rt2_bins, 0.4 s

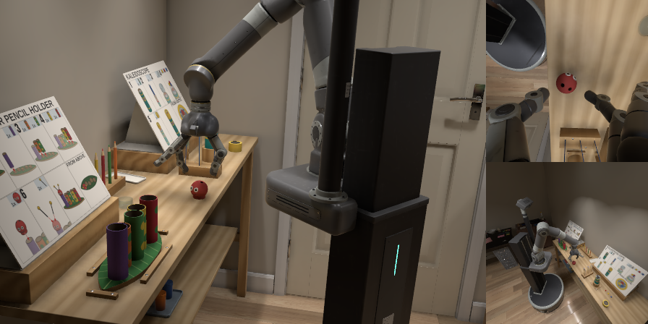R 455 159 98, -1 1 -100, 77 63 0, 66, tips 0 -45 176, 30 123 159, 0 44 178, -30 122 159. Base. Camera -849 1088 612, 73 -62 -29, -63 -77 4

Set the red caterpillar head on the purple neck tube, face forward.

0 128 126 110 126 128 128 144 128 128 128 128 128 128 128 128 128 128 128 128 128 128 128
